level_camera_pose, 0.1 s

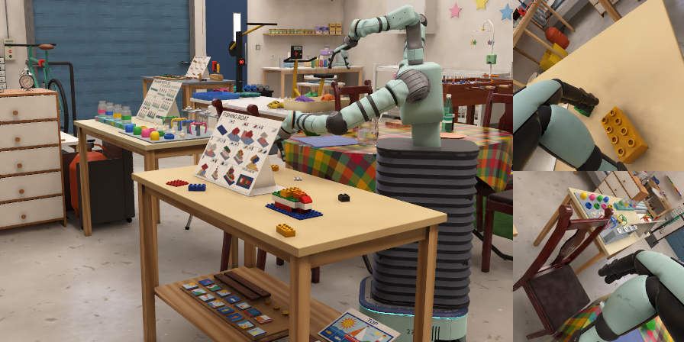R 387 129 2946, 0 100 0, -80 0 59, 81, tips 13 -10 103, 18 89 104, 3 90 105. L 73 511 2639, 1 100 -1, 93 -1 -38, 81, tips 13 10 103, 18 -89 104, 3 -89 106. Base. Camera 563, 0 21 98, 100 0 0
R597532986500600500420500559081t500500500i500500500m500500500 L518628910501600499593499462081t500500500i500500500m500500500 B500500500

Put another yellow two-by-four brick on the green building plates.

L516628914500600500593500463081
